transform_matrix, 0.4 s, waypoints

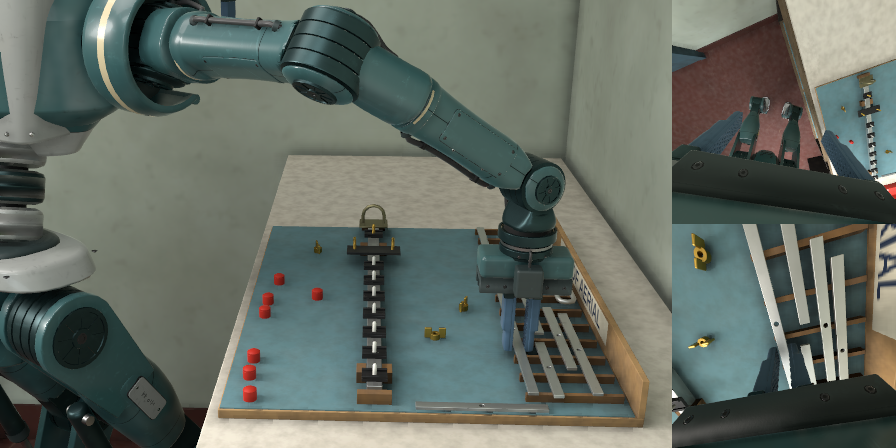R 196 -677 34, 0 1 -100, 54 -84 -1, 15. L 352 -10 337, 0 0 -100, 0 -100 0, 110. Base. Camera -775 -1076 564, 77 54 -34, 57 -82 0
right matrix: 0.842 0.539 -0.003 0.196 0.539 -0.842 0.005 -0.677 0.000 -0.006 -1.000 0.034; gripper: 0.015
left matrix: 1.000 0.000 0.000 0.352 0.000 -1.000 -0.001 -0.010 0.000 0.001 -1.000 0.337; gripper: 0.110
base: 0.000 0.000 0.000

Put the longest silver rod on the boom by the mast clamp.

right matrix: 0.843 0.539 -0.003 0.196 0.539 -0.843 0.005 -0.677 0.000 -0.006 -1.000 0.037; gripper: 0.000
